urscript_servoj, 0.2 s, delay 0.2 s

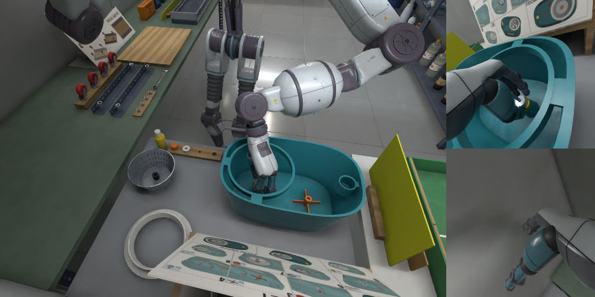R joints 75 14 -27 119 10 -102 99, 727 -32 779, 68 60 -43, 70 -71 11, 119, tips 21 -14 152, 30 130 154, 6 130 155. L joints 42 54 -61 114 16 -90 106, 568 325 83, 2 -1 -100, -64 -77 0, 26, tips 13 -34 153, 42 -75 154, 14 -87 155. Torso joints 551. Camera 973 385 749, -57 -26 -78, -38 92 -2
servoj([1.3049, 0.2413, -0.4677, 2.0808, 0.1792, -1.7853, 1.7345]) # right
rq_move(0) # right
set_thumb([0.021, -0.014, 0.152]) # right
set_index([0.030, 0.130, 0.154]) # right
set_middle([0.006, 0.130, 0.155]) # right
servoj([0.7243, 0.9511, -1.0659, 1.9815, 0.2758, -1.5763, 1.8483]) # left
rq_move(199) # left
set_thumb([0.013, -0.034, 0.153]) # left
set_index([0.042, -0.075, 0.154]) # left
set_middle([0.014, -0.087, 0.155]) # left
set_torso([0.551])

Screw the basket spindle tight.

rq_move(188) # left
set_thumb([0.019, -0.031, 0.153]) # left
set_index([0.035, -0.084, 0.154]) # left
set_middle([0.010, -0.086, 0.154]) # left
